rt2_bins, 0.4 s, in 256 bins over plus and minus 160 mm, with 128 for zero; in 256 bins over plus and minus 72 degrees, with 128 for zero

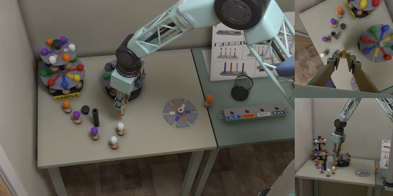R 483 665 934, 5 10 -99, 83 -55 -1, 28. Camera -424 761 2296, 55 -12 -82, -15 -99 5

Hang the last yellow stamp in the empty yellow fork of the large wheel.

0 174 73 118 128 127 120 218
